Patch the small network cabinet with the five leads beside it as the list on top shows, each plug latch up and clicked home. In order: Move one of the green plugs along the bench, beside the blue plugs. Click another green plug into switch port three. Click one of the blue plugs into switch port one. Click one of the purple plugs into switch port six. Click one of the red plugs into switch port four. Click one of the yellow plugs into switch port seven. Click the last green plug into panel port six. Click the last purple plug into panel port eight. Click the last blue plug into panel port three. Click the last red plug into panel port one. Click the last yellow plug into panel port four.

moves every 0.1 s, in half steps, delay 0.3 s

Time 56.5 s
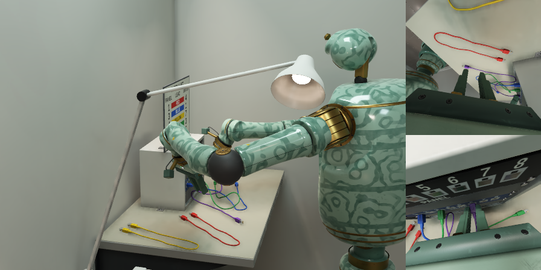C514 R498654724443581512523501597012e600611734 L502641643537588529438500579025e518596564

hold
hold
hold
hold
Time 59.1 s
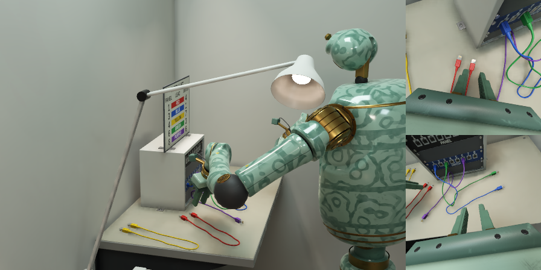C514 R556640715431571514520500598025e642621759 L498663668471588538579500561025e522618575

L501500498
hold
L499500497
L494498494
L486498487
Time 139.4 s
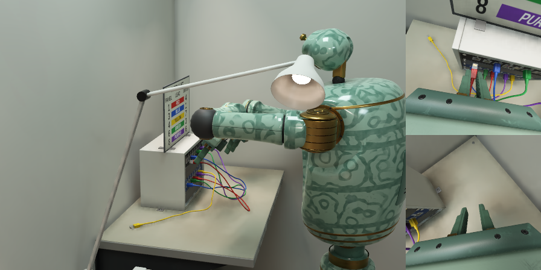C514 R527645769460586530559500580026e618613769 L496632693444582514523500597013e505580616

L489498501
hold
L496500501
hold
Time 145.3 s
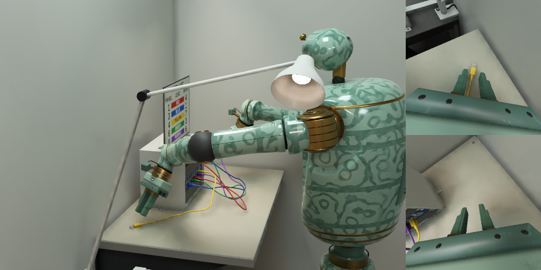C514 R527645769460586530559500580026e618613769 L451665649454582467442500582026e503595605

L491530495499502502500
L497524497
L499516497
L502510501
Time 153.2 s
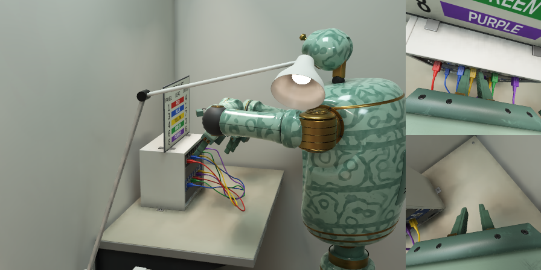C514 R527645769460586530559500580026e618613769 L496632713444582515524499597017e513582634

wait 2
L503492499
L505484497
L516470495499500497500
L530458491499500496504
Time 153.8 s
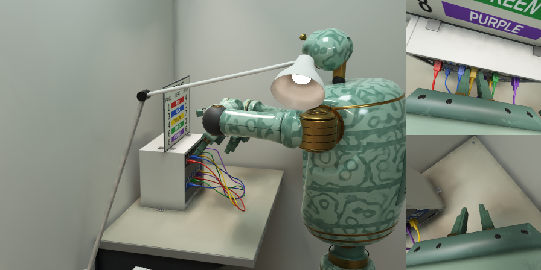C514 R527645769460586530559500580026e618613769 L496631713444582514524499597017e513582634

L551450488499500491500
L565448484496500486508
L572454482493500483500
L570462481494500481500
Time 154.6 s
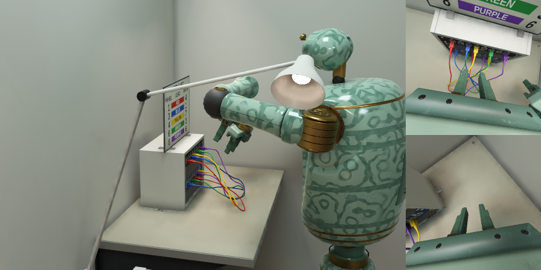C514 R527645769460586530559500580026e618613769 L516615708458590511524499597025e514567634

hold
hold
hold
hold
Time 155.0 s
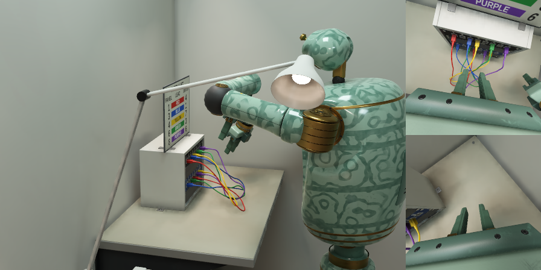C514 R527645769460586530559500580026e618613769 L519614707461591510524500597025e514566634

hold
hold
hold
hold
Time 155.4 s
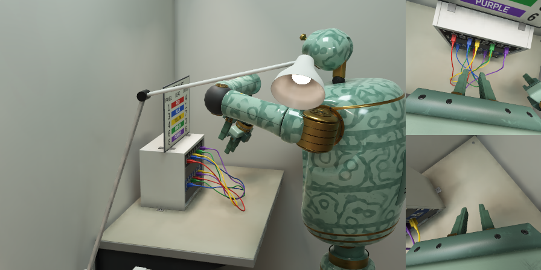C514 R527645769460586530559500580026e618613769 L519614707461591510524500597025e514566634

hold
hold
hold
hold
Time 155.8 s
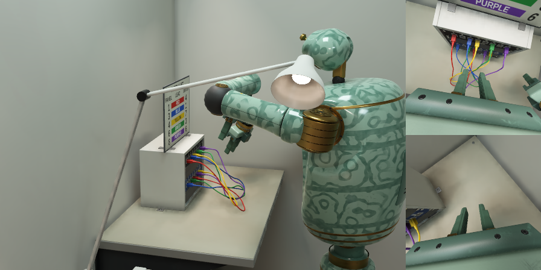C514 R527645769460586530559500580026e618613769 L519614707461591510524500597025e514566634

done
